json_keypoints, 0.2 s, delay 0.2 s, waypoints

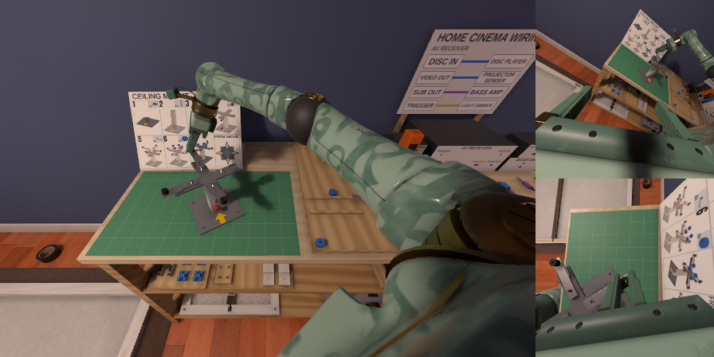R 697 -200 185, 22 44 -87, 90 -43 0, 14. L 292 367 317, 67 -56 -49, -46 -83 32, 110. Base. Head -40 43. Camera 141 -53 531, 57 -47 -68, -64 -77 0
{"right": {"points": [671.3, -252.9, 289.8, 682.1, -192.2, 185.4, 712.6, -206.9, 185.5]}, "left": {"points": [211.7, 434.6, 375.1, 261.8, 313.4, 337.5, 322.2, 420.8, 296.2]}, "base": [0.0, 0.0, 0.000], "head": [-0.689, 0.743]}

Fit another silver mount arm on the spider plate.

{"right": {"points": [672.0, -253.3, 287.8, 688.3, -195.3, 183.5, 706.4, -203.9, 183.5]}, "left": {"points": [211.3, 435.3, 374.5, 261.6, 314.1, 336.9, 321.9, 421.6, 295.8]}, "base": [0.0, 0.0, 0.001], "head": [-0.684, 0.744]}
